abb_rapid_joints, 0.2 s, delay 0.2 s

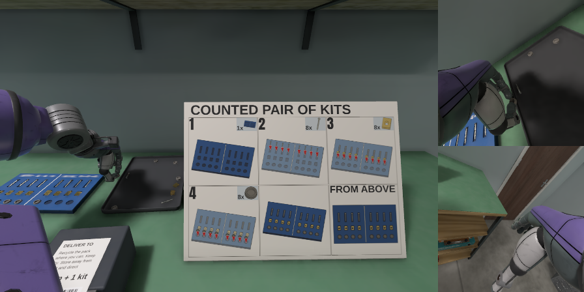R joints -52 63 134 130 106 -79 19, 333 -398 239, 17 0 -98, 98 0 17, 96, tips 15 -12 123, 21 106 124, 4 106 125, -13 107 122. L joints 91 123 -73 114 66 -45 63, 330 612 31, 2 2 -100, -64 -77 -3, 2, tips 18 -34 106, 18 -58 108, 6 -44 65, -10 -42 57. Torso joints 257. Base. Head 45 27. Camera 195 65 369, 63 63 -45, 71 -71 0
T_ROB_R: MoveAbsJ [-52.3,62.7,134.0,130.1,105.9,-78.6,18.9], vmax, fine, tool0;
T_ROB_R: g_MoveTo 96.0;
T_ROB_R: Set_thumb [15.0,-12.1,123.1];
T_ROB_R: Set_index [21.1,105.7,124.2];
T_ROB_R: Set_middle [4.0,106.4,125.3];
T_ROB_R: Set_ring [-12.5,106.8,121.6];
T_ROB_L: MoveAbsJ [91.1,122.8,-73.3,114.0,65.6,-45.3,62.7], vmax, fine, tool0;
T_ROB_L: g_MoveTo 2.2;
T_ROB_L: Set_thumb [17.9,-33.6,106.4];
T_ROB_L: Set_index [18.5,-57.6,107.9];
T_ROB_L: Set_middle [6.2,-44.0,64.7];
T_ROB_L: Set_ring [-9.8,-41.8,57.5];
Set_torso [257.0];
Set_base [0.0,0.0,0.0];
Set_head [45.1,26.5];

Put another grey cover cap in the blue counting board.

T_ROB_R: Set_thumb [14.9,-12.0,123.1];
T_ROB_R: Set_index [21.1,105.6,124.3];
T_ROB_R: Set_middle [3.9,106.3,125.3];
T_ROB_R: Set_ring [-12.6,106.7,121.6];
T_ROB_L: MoveAbsJ [92.8,134.9,-79.2,118.4,65.3,-45.1,69.2], vmax, fine, tool0;
T_ROB_L: g_MoveTo 0.0;
T_ROB_L: Set_thumb [17.8,-36.4,104.3];
T_ROB_L: Set_index [19.1,-54.2,105.7];
T_ROB_L: Set_middle [6.2,-44.5,64.5];
T_ROB_L: Set_ring [-9.7,-41.7,57.5];
